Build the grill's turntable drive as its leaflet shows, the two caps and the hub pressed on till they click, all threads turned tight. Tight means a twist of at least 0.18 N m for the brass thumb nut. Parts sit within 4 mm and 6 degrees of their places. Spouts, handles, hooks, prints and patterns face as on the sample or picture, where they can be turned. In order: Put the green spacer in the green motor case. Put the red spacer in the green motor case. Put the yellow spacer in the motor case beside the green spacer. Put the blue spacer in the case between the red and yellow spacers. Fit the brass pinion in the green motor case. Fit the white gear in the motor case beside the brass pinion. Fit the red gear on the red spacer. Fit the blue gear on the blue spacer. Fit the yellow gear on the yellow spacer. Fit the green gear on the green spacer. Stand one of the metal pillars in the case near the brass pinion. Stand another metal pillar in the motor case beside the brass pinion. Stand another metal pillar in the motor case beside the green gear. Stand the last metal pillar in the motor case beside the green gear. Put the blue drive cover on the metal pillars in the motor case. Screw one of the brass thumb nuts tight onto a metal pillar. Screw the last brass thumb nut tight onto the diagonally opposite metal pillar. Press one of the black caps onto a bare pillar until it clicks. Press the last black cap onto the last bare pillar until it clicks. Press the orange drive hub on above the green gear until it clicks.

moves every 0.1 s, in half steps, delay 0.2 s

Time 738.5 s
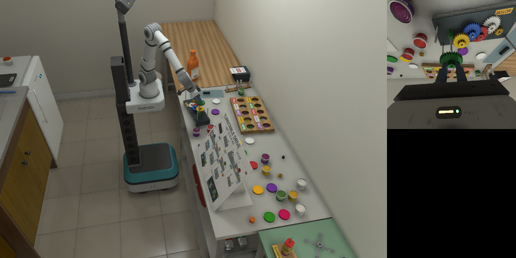C542 R517821675546587516469500595019e438716721

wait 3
R500500500
hold
hold
R498510502
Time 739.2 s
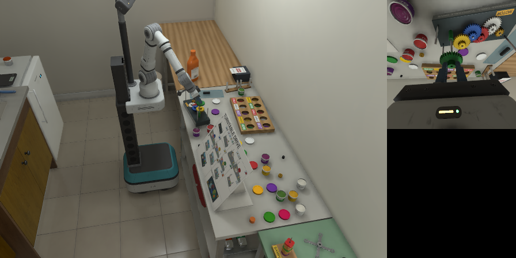C542 R517822674546587515469500595019e438716721

R496518504
R496524504
R498524502
R498522500
R500516500
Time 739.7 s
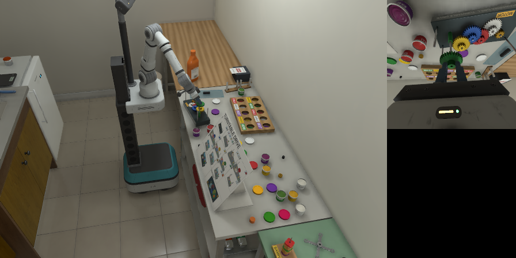C542 R517825675546587515469500595019e439716720

R500516498
R500520498
R500522500
R500522500498500504500
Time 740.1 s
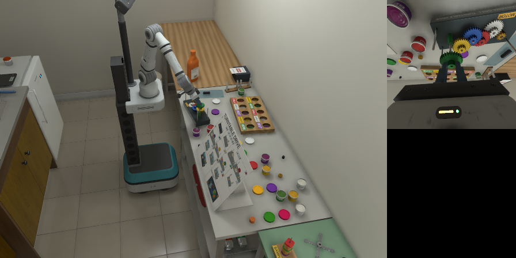C542 R517827675547587515469500595019e440717719

hold
hold
R500510498
R498498500
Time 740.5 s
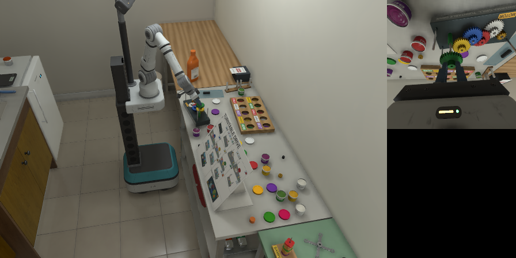C542 R517827675548586515469501595019e440717719

R498486500
R500476500
R500480500
R500492500
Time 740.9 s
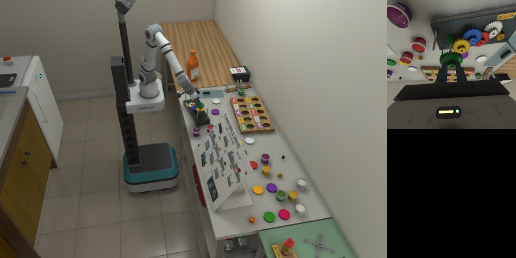C542 R516826675546587515469500595019e439716720

hold
hold
hold
hold
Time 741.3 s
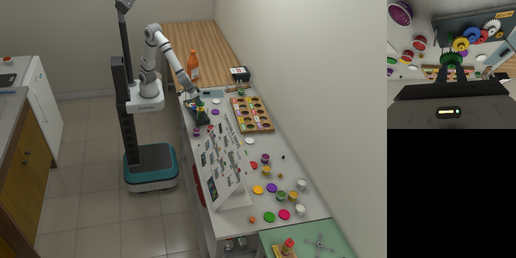C542 R516823675546587515469500595019e438716721

hold
R496508498
R494516499
R494520499
R498518500
R500516500
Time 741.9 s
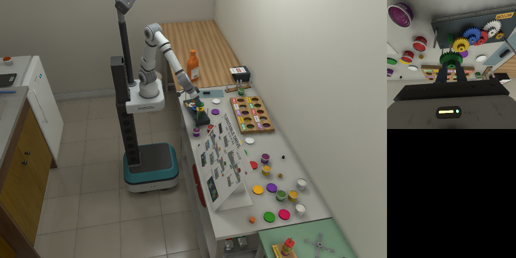C542 R516825675546587515469500595019e438716720

R500514500
hold
R500504502
hold
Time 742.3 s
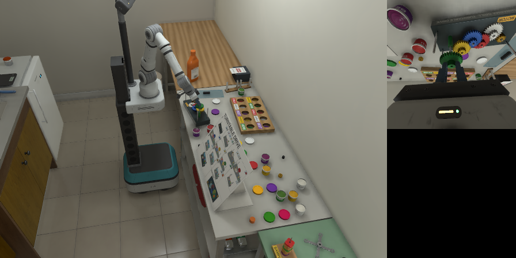C542 R515828675546587515469500595019e440717718

hold
R500518502
R500534502
R500552502
R500554502
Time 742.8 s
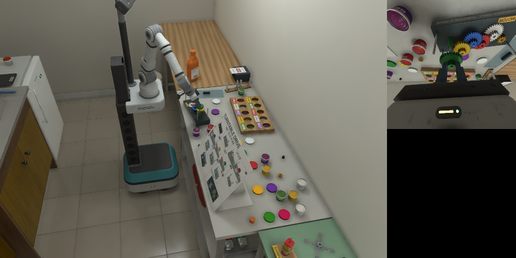C542 R515829675546588515469500595019e440717718

R502544502
R502526502
R502512502
hold
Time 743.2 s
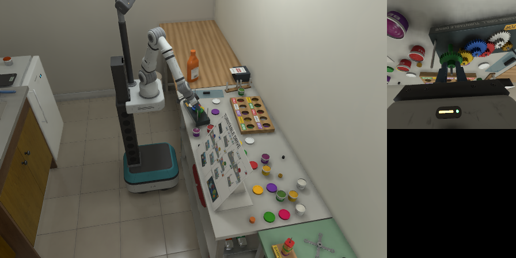C542 R515839675546587515469500595019e445720713

hold
R502500500
hold
hold
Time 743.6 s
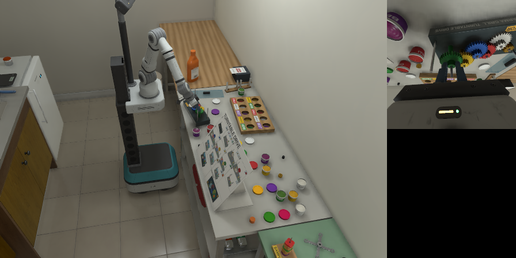C542 R515840675546587515469500595019e445720712

hold
R500500500
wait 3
R500500500500500500510
R500500500500500500509
R502502502
hold
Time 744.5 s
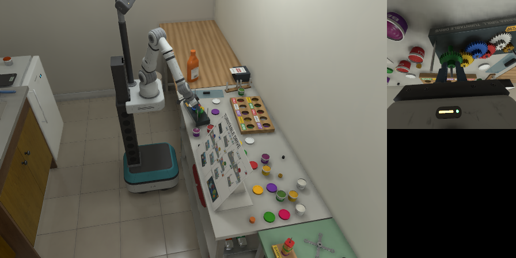C542 R515840675546587515469500595019e445720712

hold
R498490500
R498472500
R500446500
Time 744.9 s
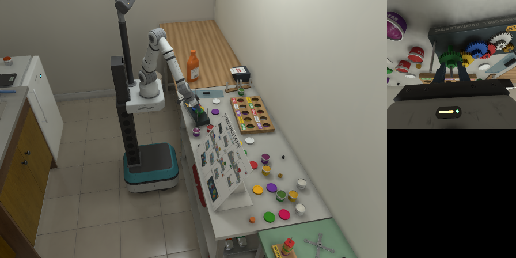C542 R516840675546587515469500595028e446720712

R500422502
R515424525498500504500
R534446559497500508500
R558472595497500514500
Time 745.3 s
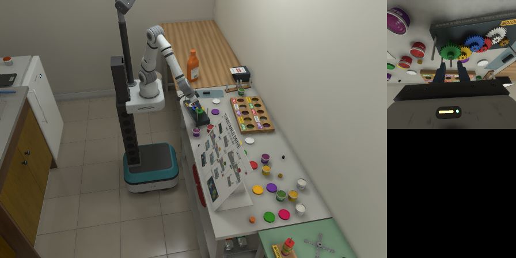C542 R516831675546587515469500595028e441717717

R570488613496500517496
R575496621496500517500
R575502623496500517500
R575506623496500517500
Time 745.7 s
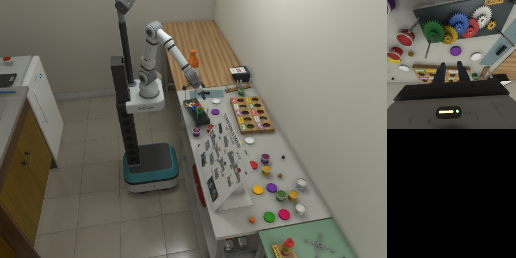C542 R525823691538592513469500595028e440715727

R575508623496500517500
R575510625496500517500
R575512625496500517500
R575514623496500517500
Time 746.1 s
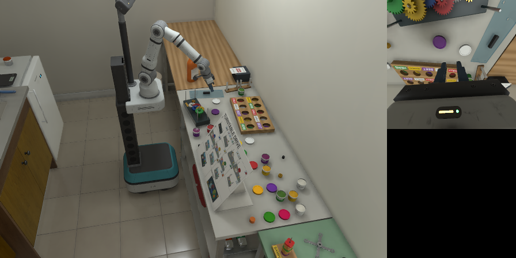C542 R540824715527596509469500595024e449717733

R573516623496500517500
R573518623496500517500
R573522623496500517500
R572526617498500516500
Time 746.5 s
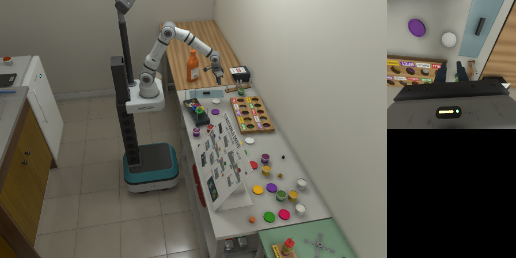C542 R555827740515599505469501595024e464723740

R568530610497500514500
R551530585497500510500
R532528555497500508500
R515520525
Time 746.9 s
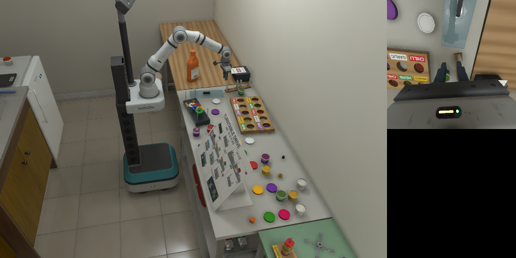C542 R569832763504600501469500595024e482735751

R505510508
R500502502
hold
hold
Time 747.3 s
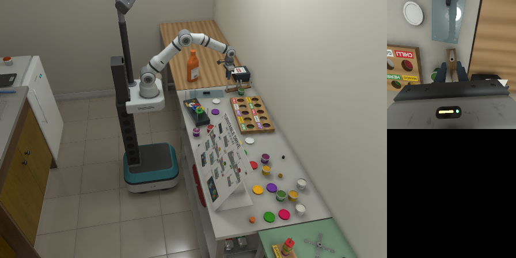C542 R574836771500600500469500595024e489742755

hold
hold
R500508500
R500518500
R500534502
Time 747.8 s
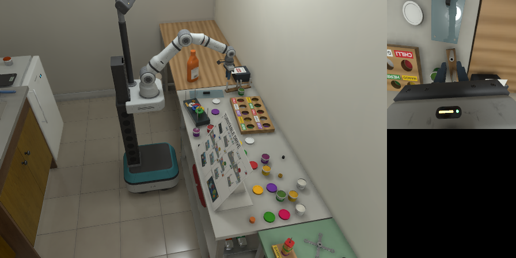C542 R574836771500600500469500595024e489742755

R500542502
R500546502
R500542500
R500536500
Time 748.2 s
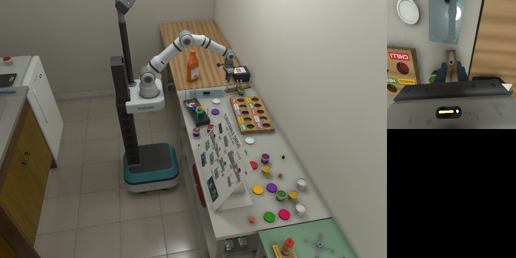C542 R574843771500600500469500595024e491744756

R500524500
R500512500
hold
hold
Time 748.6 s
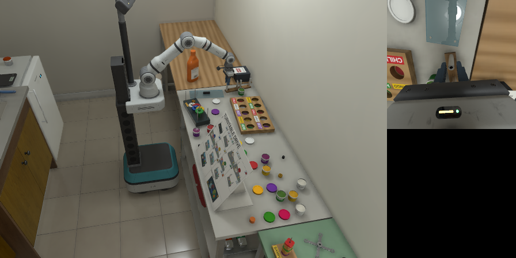C542 R574850771500600500469500595024e493747756

R498500498500500500485
hold
hold
hold
hold
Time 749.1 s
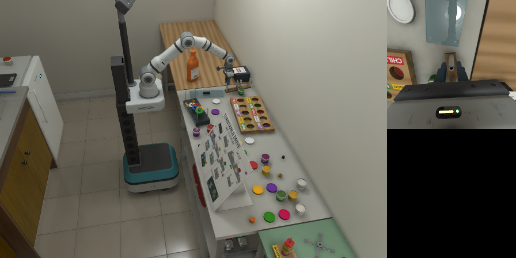C542 R574850771500600500469500595020e493747756

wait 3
R500484500
R500468500
R500450500
R496440498
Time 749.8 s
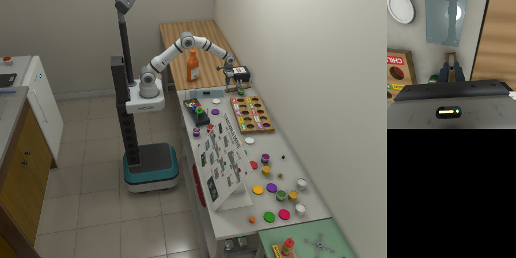C542 R574849771500600500469500595014e493746756

R485420493
R472404485
R453398473
R436406462
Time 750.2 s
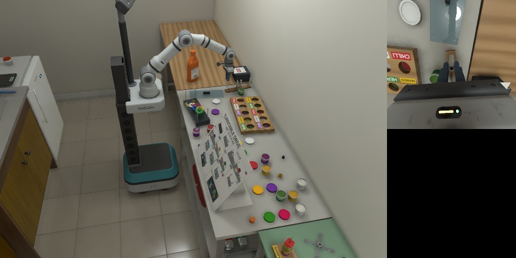C542 R573838771500600500469500595014e488742755

R421420452
R412430447
R404444444
R401454442
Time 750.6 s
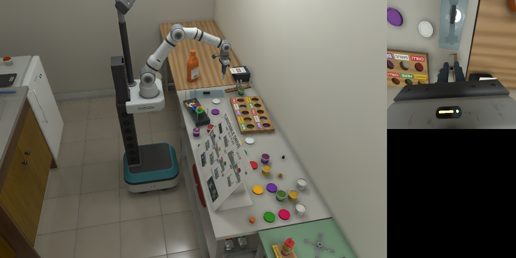C542 R562819764501600500469500595014e474729750

R399462440
R397468440
R395476438
R395482436
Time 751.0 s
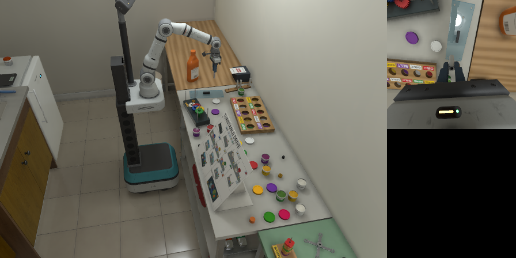C542 R542809753501600500469500595014e454718745

R395486436
R395490436
R393496437
R393504437
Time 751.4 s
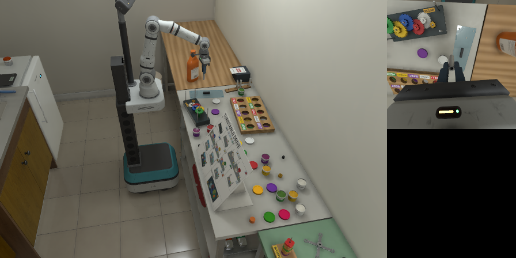C542 R521805740501600500469500595014e434713742

R397512438
R406518443
R431524457
R459524474
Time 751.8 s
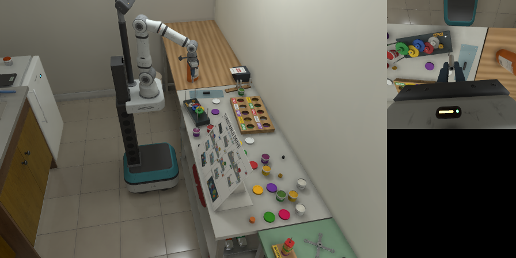C542 R500805728501600501469500595014e414712742

R483518488
R493508495
hold
hold
